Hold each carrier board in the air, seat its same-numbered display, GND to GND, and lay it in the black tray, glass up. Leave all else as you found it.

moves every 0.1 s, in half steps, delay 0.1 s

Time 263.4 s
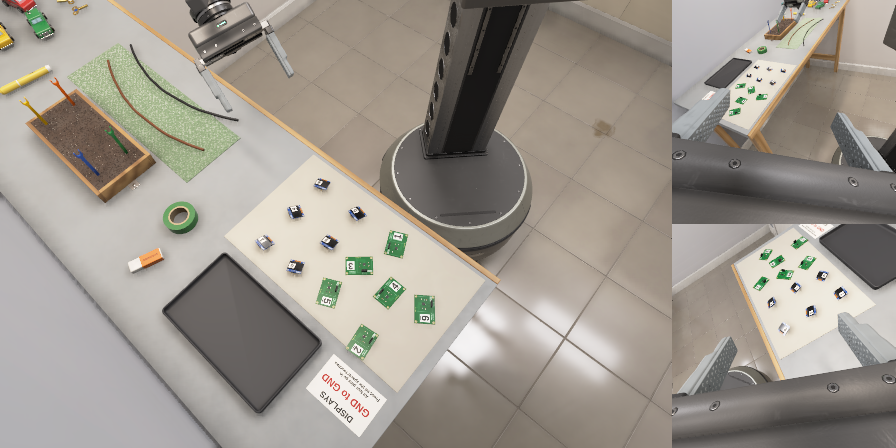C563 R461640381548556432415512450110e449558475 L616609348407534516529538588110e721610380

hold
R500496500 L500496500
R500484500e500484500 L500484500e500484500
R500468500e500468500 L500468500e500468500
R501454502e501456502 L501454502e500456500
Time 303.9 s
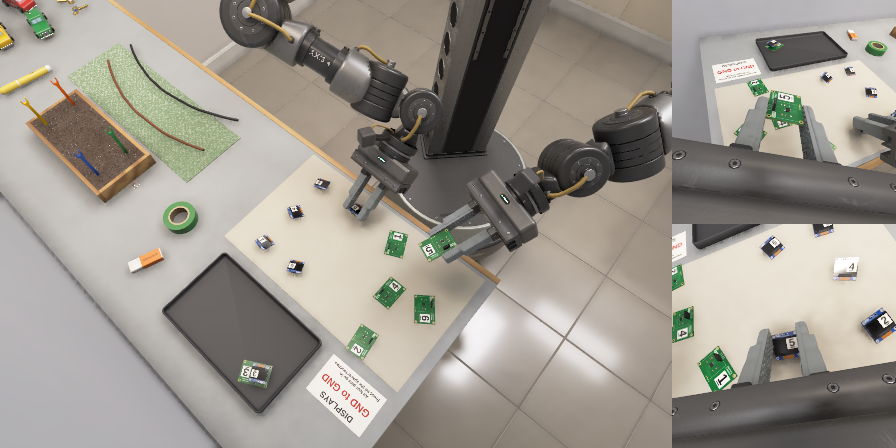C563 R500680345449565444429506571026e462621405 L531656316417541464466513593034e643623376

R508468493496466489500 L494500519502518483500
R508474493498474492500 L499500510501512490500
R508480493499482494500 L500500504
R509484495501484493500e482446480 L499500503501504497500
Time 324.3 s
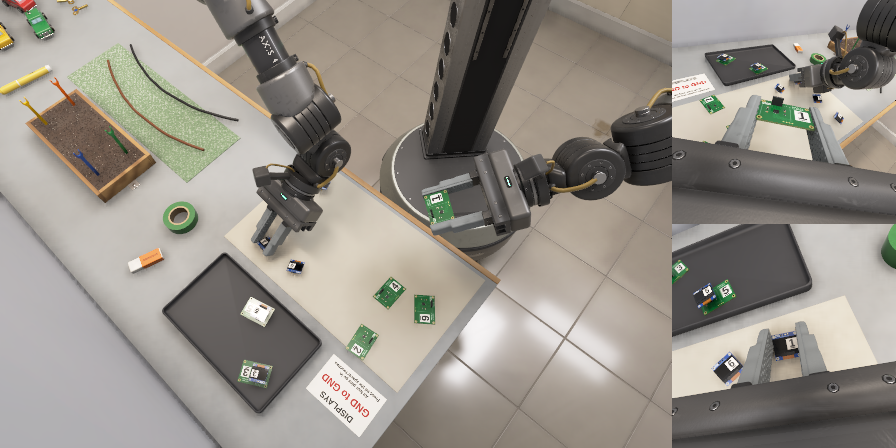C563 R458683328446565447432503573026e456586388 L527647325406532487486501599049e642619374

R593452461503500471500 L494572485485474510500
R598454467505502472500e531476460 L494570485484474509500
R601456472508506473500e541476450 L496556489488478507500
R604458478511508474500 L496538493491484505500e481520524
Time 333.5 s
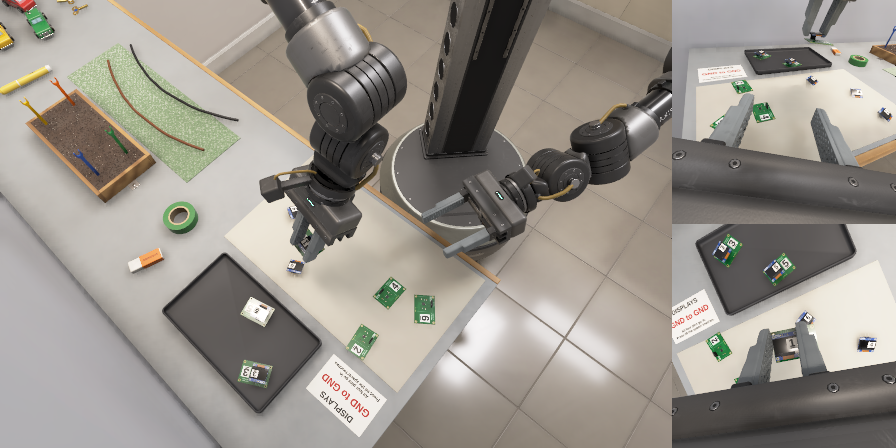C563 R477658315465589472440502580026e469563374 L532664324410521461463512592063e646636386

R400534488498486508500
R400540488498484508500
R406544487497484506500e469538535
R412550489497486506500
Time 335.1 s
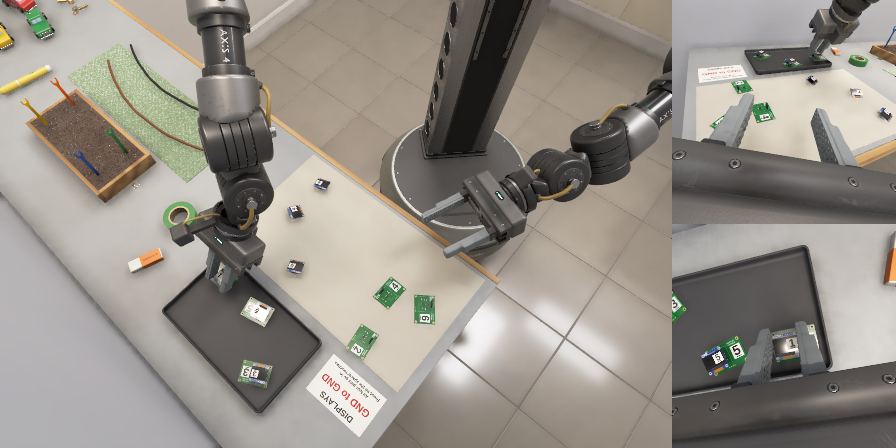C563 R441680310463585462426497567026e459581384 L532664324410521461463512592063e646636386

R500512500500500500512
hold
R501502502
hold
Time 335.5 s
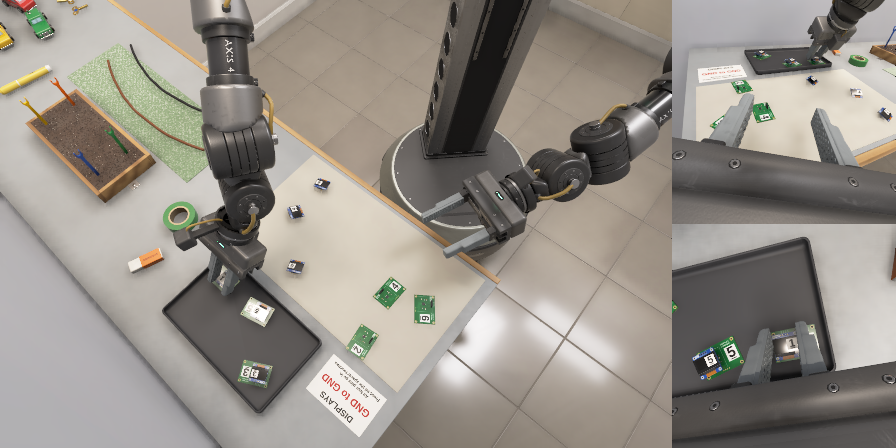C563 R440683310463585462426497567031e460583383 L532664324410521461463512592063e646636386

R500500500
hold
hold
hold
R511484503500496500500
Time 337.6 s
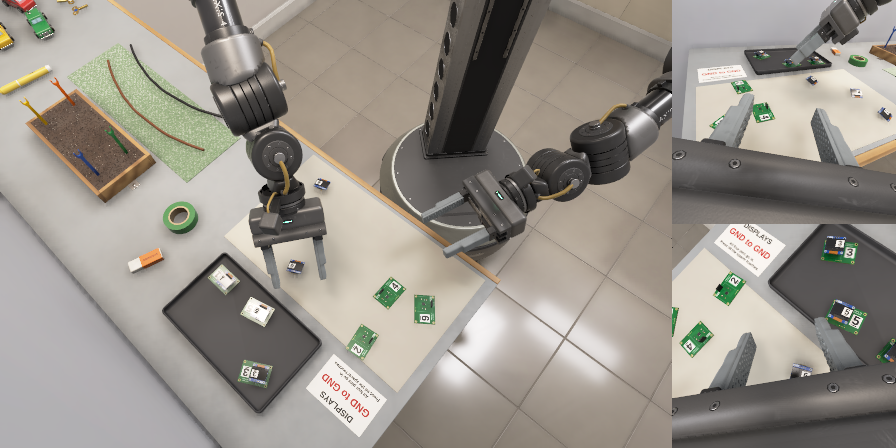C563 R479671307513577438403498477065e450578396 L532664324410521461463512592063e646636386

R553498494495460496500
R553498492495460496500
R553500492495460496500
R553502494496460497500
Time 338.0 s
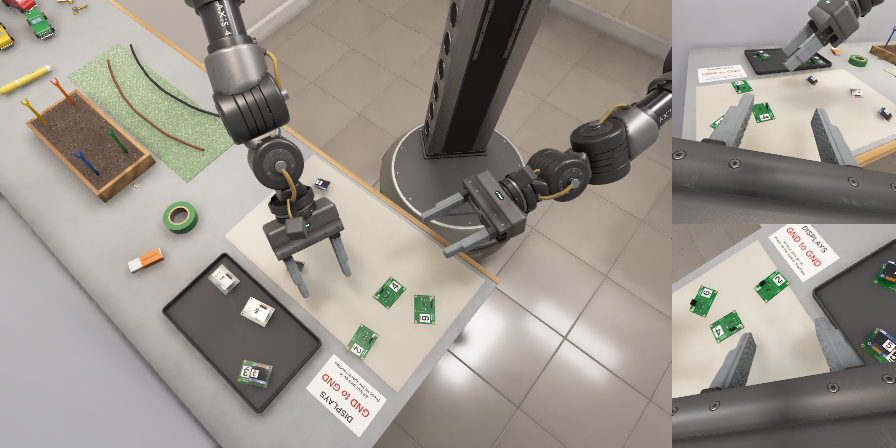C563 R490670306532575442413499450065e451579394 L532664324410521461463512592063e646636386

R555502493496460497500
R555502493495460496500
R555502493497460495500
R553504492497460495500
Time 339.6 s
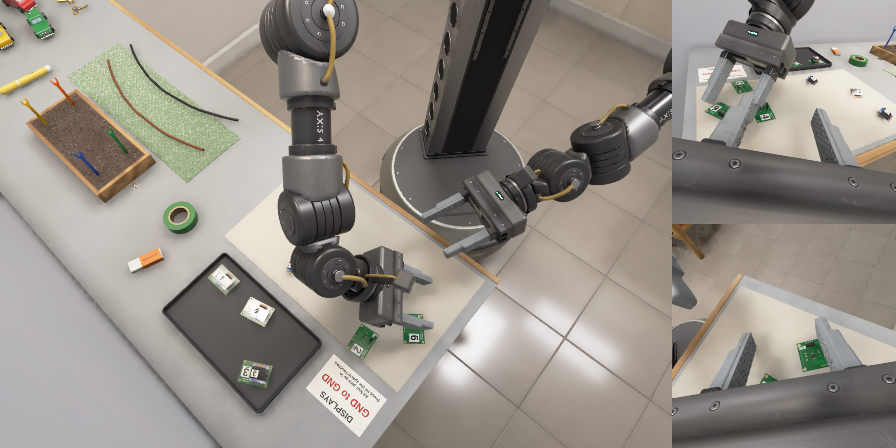C563 R530678300575566494493500400065e487594365 L533664324410521461463512592063e646636386

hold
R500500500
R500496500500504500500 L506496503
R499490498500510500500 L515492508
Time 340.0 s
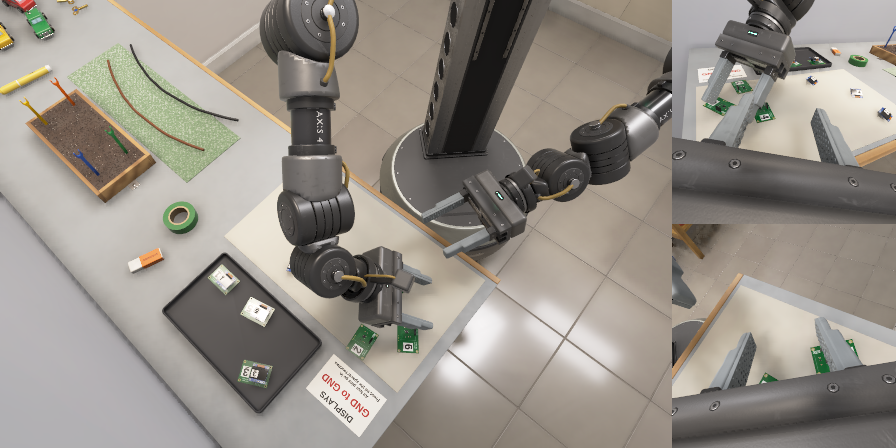C563 R530678300575566494492500400065e487595365 L533664324410521461463512592063e646636386

R496486497501520497500 L533484514
R494484497500530496500 L551474522
R493484495498536496500 L565466528
R494486494498540496500 L573462533
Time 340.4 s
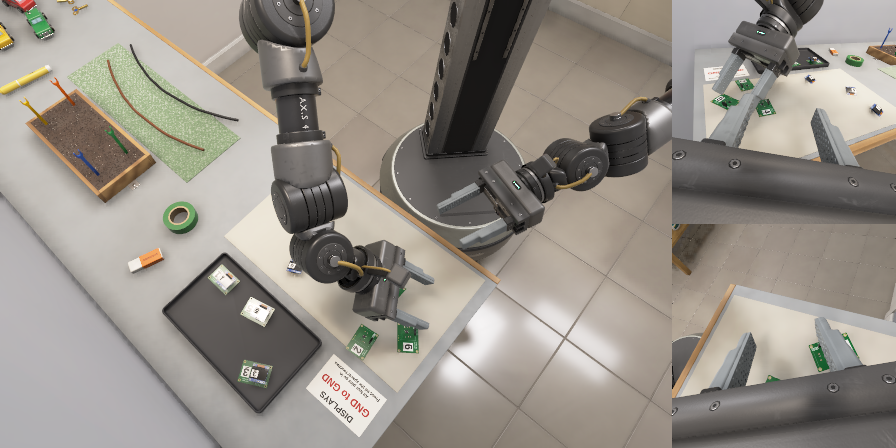C563 R529675299574564479473500404065e477591370 L542659328410521461463512592063e659638387

R494490494497540495500 L575462532
R493492495497540495500e459496534 L572464531
R492492493498540496500 L557470526
R492494493498540496500 L540478519e542502514
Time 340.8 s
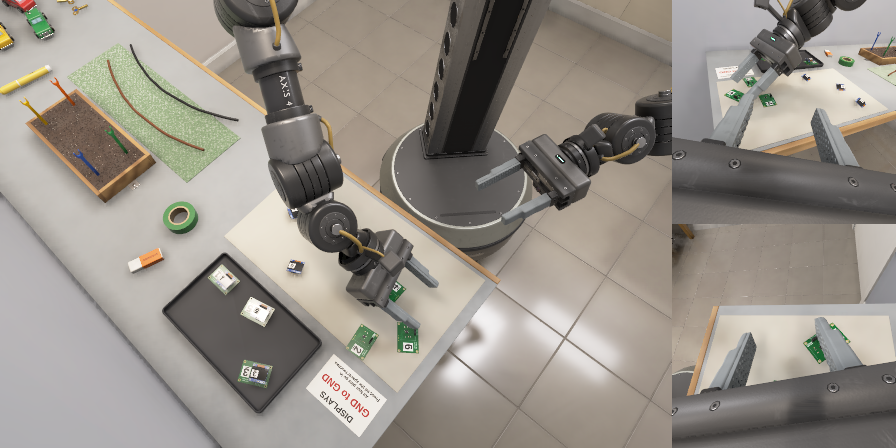C563 R528674298568562461450500413065e470591375 L555653334410521461463512592063e673639389

R492496493497540495500 L524488510
R492496493495540496500 L509494504
R492498493496542497500
R493498492496542497500
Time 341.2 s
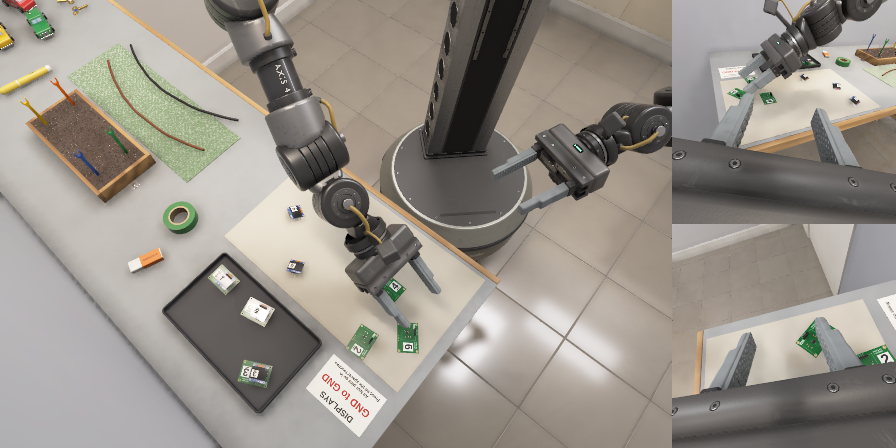C563 R526673296555559441427500431065e465592380 L559650336410521461463512592063e679639391

R493498492496540497500
R494500489496540497500
R493502490495540498500
R493502490495540498500
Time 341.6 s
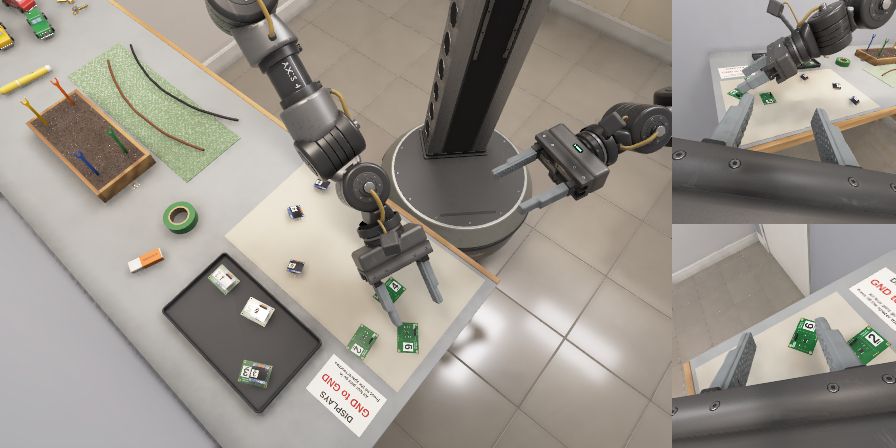C563 R525673294537557426411500455065e464595383 L559650336410521461463512592063e679639391

R493504490495540498500
R494506489495540498500
R495510487496540500500
R494514485496540500500e536526478
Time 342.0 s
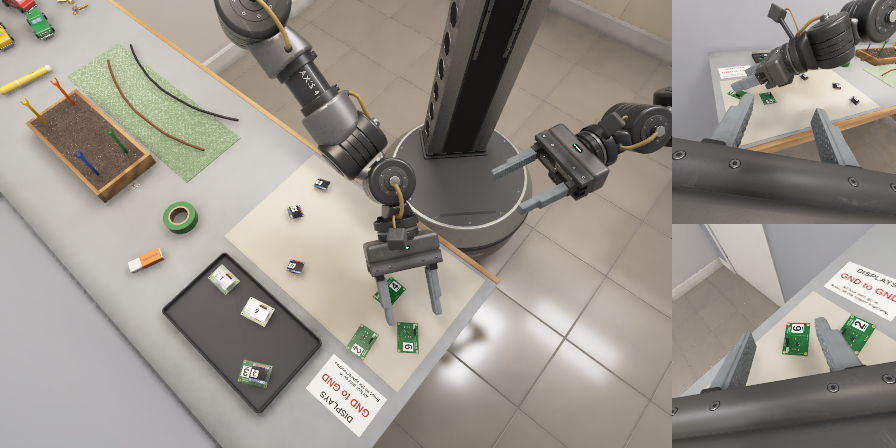C563 R523674292515554417402500482065e467600382 L559650336410521461463512592063e679639391

R493518483496534500485
R496522484497526499500
R498520488498516501500
R499510494
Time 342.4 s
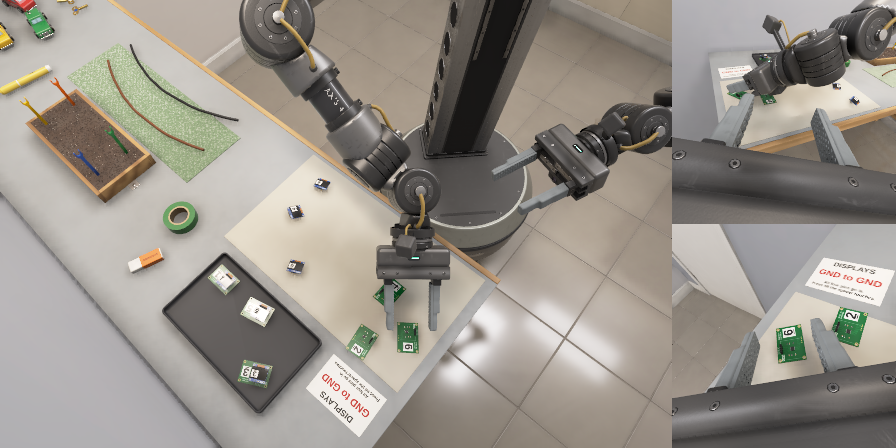C563 R522678289496552414400500504050e475606378 L559651336410521461463512592063e679639391

hold
hold
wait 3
R500506496
R498514492
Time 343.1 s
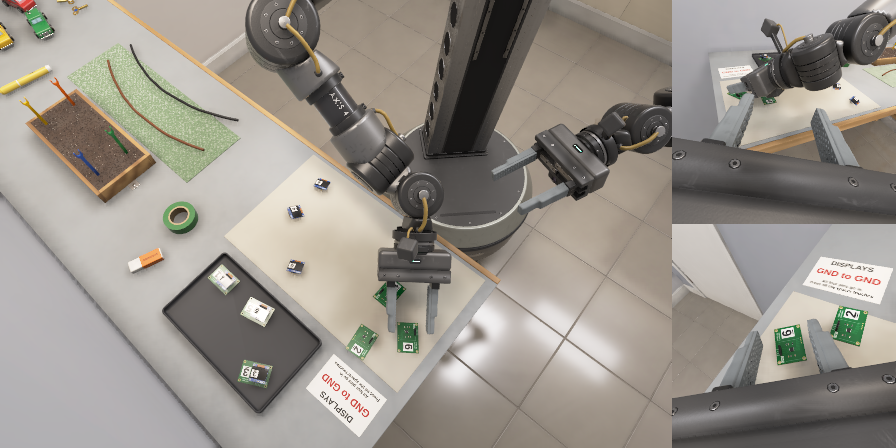C563 R522679289495551414400499505050e476607377 L559651336410521461463512592063e679639391

R499524489
R499526489
R501522493
R500514496
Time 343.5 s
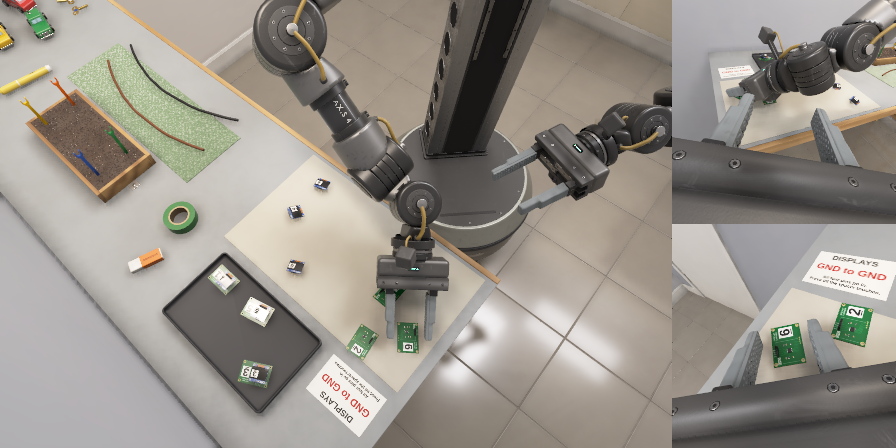C563 R522683287495551414400500505050e478609377 L559651336410521461463512592063e679639391

R500508500
hold
hold
R500502500500500500460
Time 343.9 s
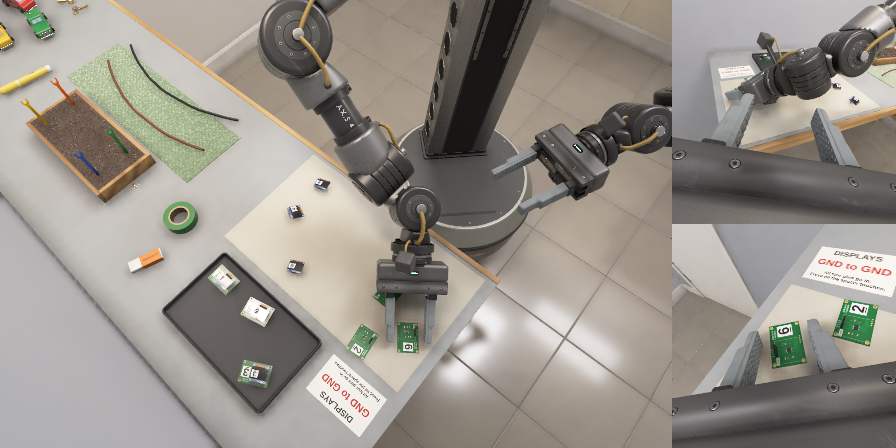C563 R522685286495551414400500505050e480610376 L559650336410521461463512592063e679639391

R500502500500500500460
R500502500502500499460
R498502501502500499463
R498498501500500500500 L499502498
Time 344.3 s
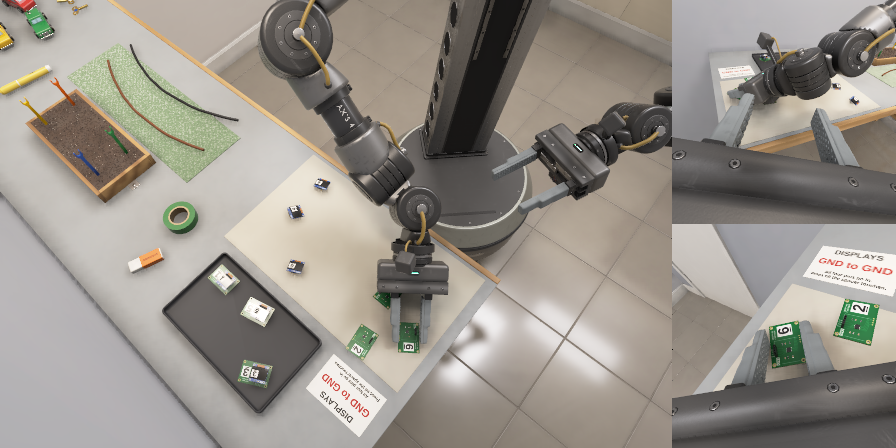C563 R522685286496551414400500505034e480610376 L560650336410521461463512592063e679639391

R499488503 L491508496504500498500
R498470505502498499500 L482514492510498497500
R495448521502494495500 L463526486518498495500
R492434541502488487500 L447538479525498491503
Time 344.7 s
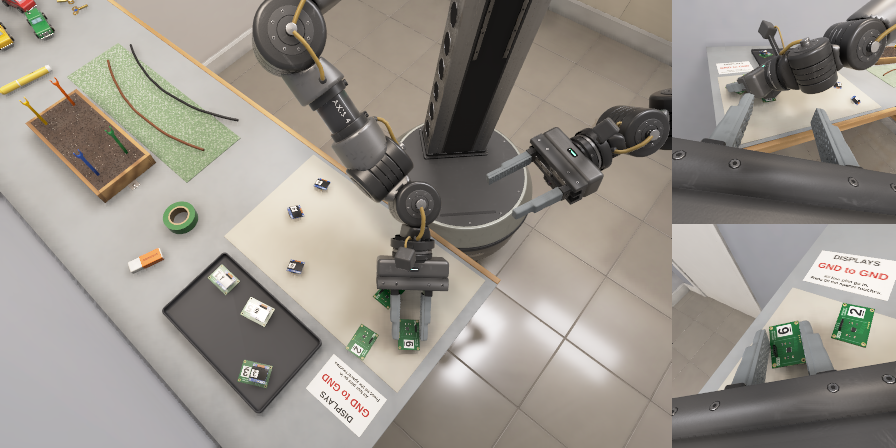C563 R522681287497552415400501504034e478609377 L557653335411524462463508592063e677639390

R490440560504480482500 L436544475528500489500
R490450574505476477500 L436544474527500490500
R496462580507474476500 L449534478519500492500
R500470580508472477500 L467520486509500495500
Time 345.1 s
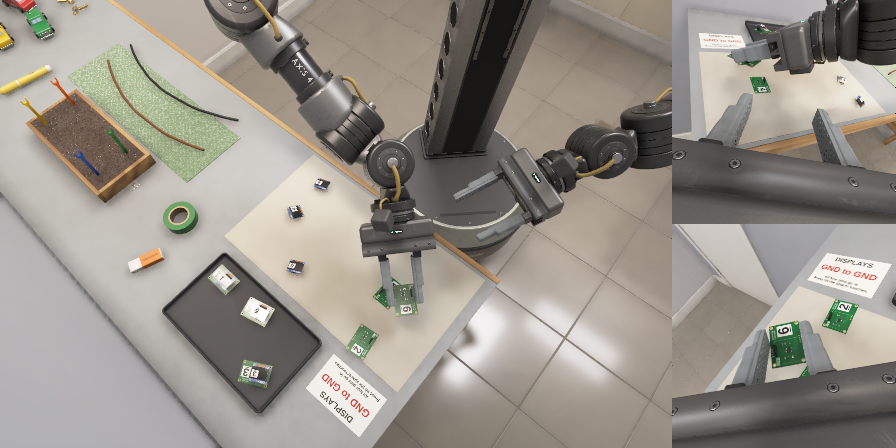C563 R520669300515554417401514491034e463600386 L544662330413536467463494593066e662635384

R509478579510472476500e448464556 L485508494504498498500
R518484579510472476500e460468547
R535490572511474478500
R547494561511478483500
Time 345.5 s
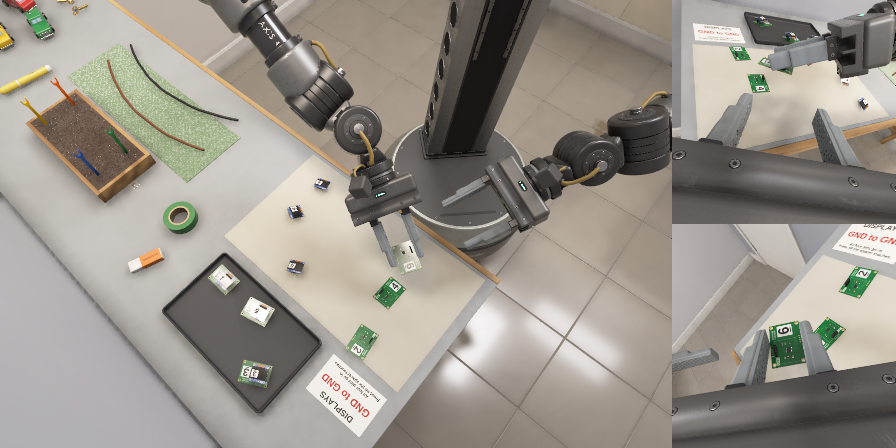C563 R522665316538555426408530475034e452593397 L541663328413538467462492592066e656634383

R550498537508484489500
R540498515503492494500
R524500503
R510500501
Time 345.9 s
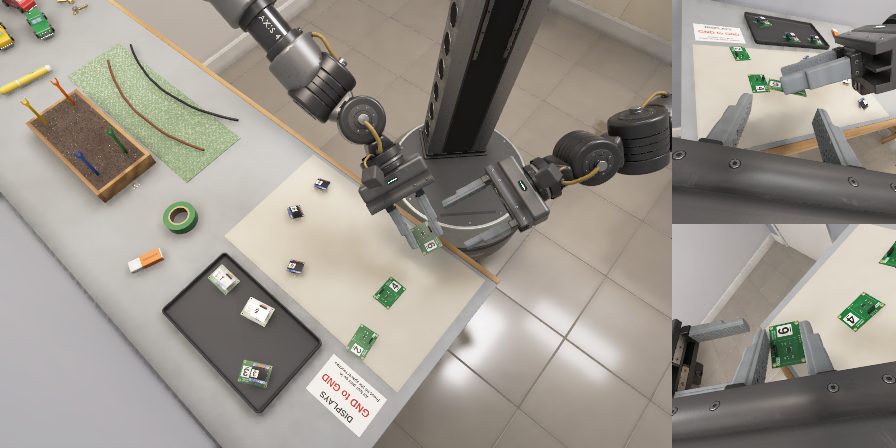C563 R531665322549555432413538468034e451592399 L541663328413538467462492592066e656634383

hold
hold
hold
L491504496
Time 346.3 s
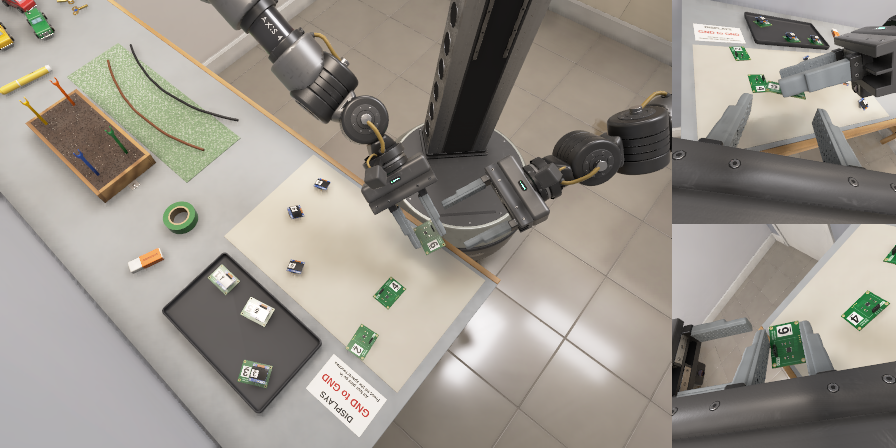C563 R531665323549554432413538468034e451593398 L541663328413538467462492592066e656634383

L479510491
L464516488
L456518485
L464516488500500500500
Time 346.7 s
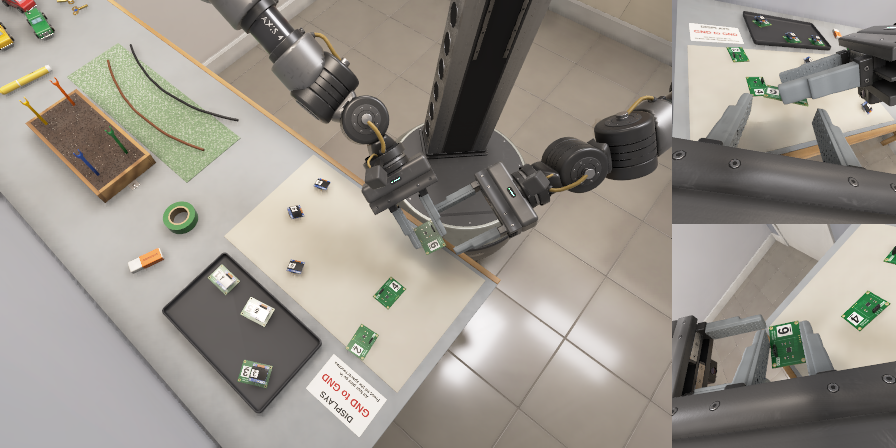C563 R531665322549555432413538468034e451593398 L536666327413538468462492592066e651633382

L477510492
L491504496
hold
hold
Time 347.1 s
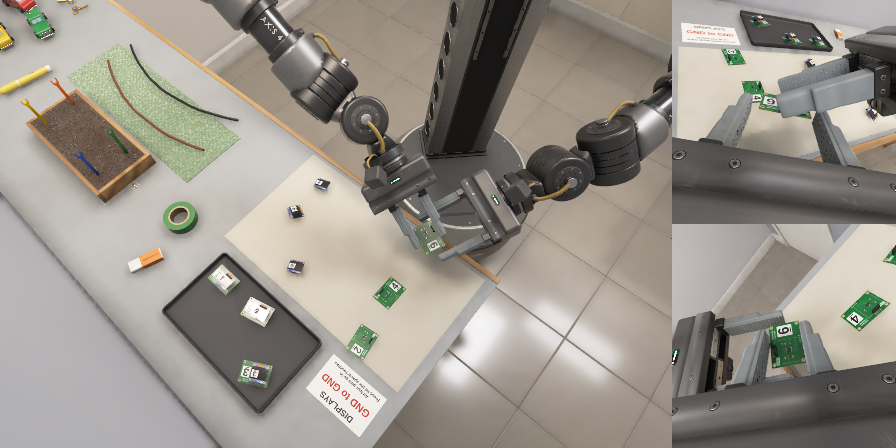C563 R531665322549554432413538468034e451593398 L532668325413538468462491592066e644631382

L500500500500500500460
L500500500500500500460
L500500500500500500460
L500500500500500500460
L502500499500500500490
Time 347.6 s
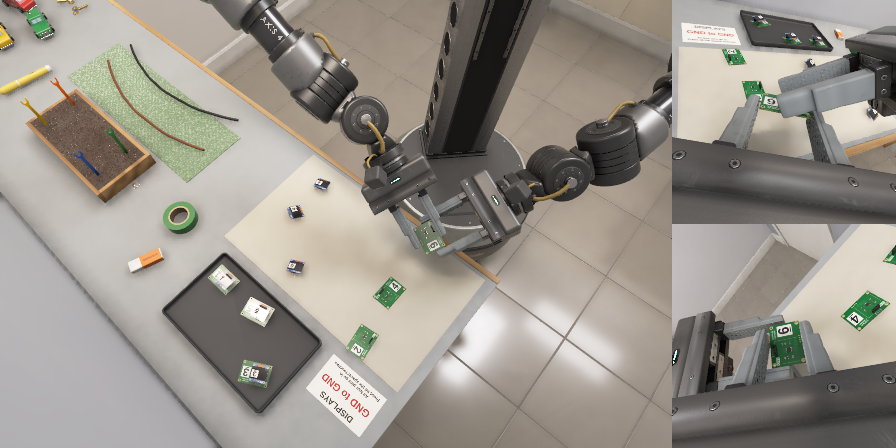C563 R531665322549554432413538468034e451593398 L531668325413538468462492592049e643631382

L502500499500500500490
R500500500500500500512 L502500499500500500490
hold
hold
hold
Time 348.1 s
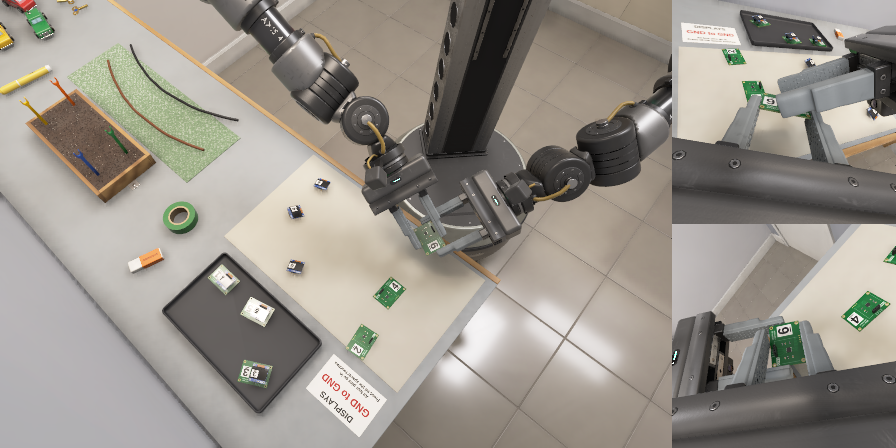C563 R531665322549554432413538468036e452593398 L532668325413538468462492592049e643631382

R499496503
R488486507
R472474511499504503496
R440468515496514509500
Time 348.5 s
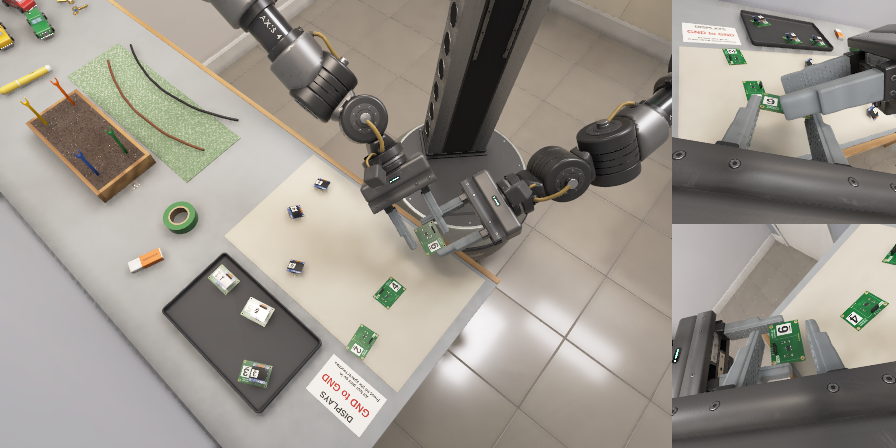C563 R530664323549555432413538468046e451592399 L532668325413538468462491592049e644631382

R410472515493522513500
R394486510492530518500
R390502503493534520500
R393516497493534520500 L500500500
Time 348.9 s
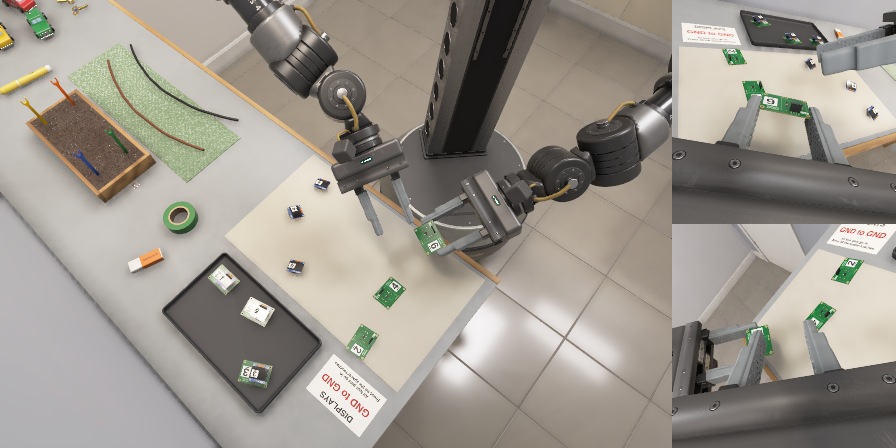C563 R514659326534555424407529479042e445587409 L532668325413538468462492592049e644631382

R395526491494534522500e496506514
R397536490495534523500e502508499
R399542487496534523500
R405554484498534522500
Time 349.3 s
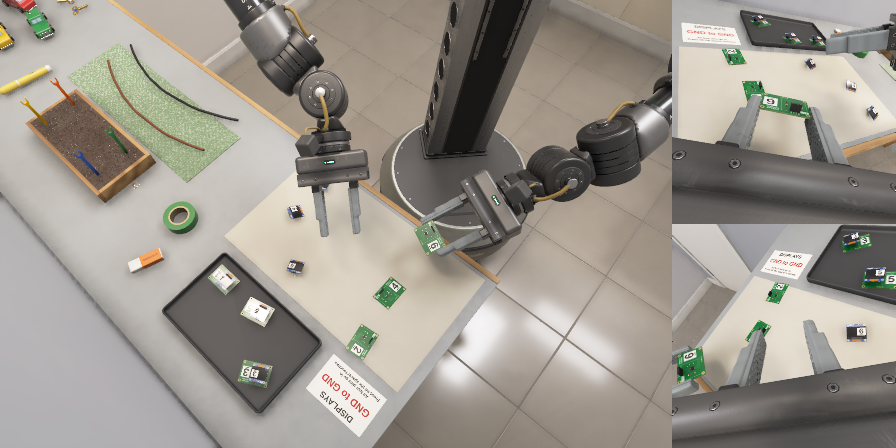C563 R492663324506555417401514502042e443588413 L532668325413538468462491592049e644631382

R414562481499530519500
R439558481499522514500
R468544483500512509500
R490526490
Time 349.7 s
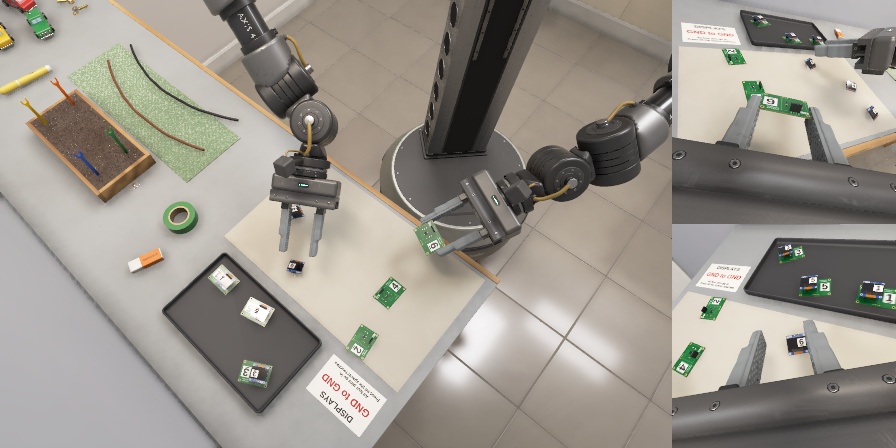C563 R475675321483553417402501521042e447594409 L532668325413538468462491592049e644631382

hold
hold
hold
hold
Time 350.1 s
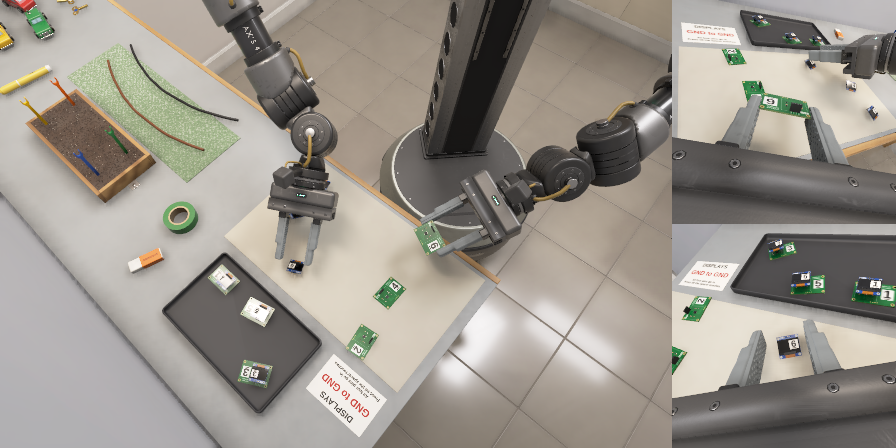C563 R473678319480553418403500523042e448597407 L532668325413538468462492592049e643631382

R500506496
R498514492
R497522490
R499526489
